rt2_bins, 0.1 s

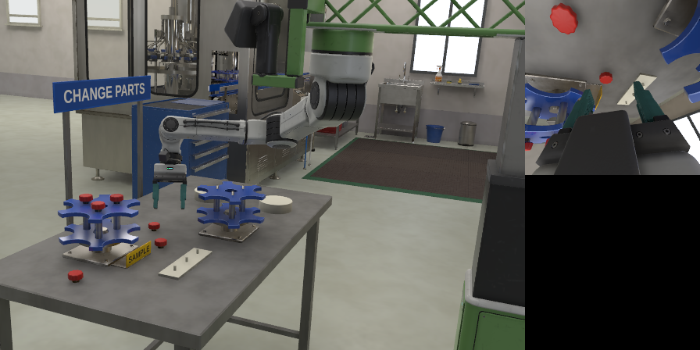R 841 -112 112, -19 38 -90, -89 -45 0, 70. Base. Camera 60 1253 604, 33 -91 -24, -94 -35 5

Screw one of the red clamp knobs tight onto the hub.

0 127 136 117 134 130 115 66 128 128 128
